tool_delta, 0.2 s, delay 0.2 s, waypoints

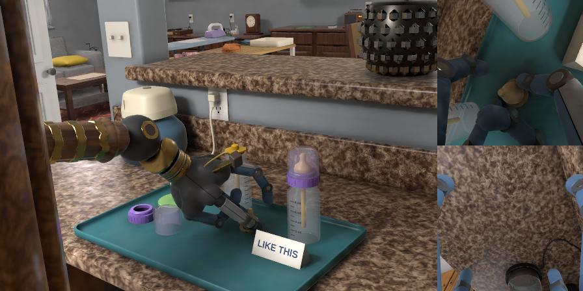R 570 204 723, 0 100 0, 93 0 -37, 195, tips 0 -110 179, 109 0 179, 0 109 179, -109 0 179. L 32 442 952, 67 70 25, 35 0 -94, 39, tips 0 27 180, 54 0 179, 0 -32 180, 26 0 114. Camera 468, -2 29 96, 100 6 0

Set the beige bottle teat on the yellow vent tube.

R500500500500500500500 L501500500500500500488t500496499i501500501m500508500r500500500
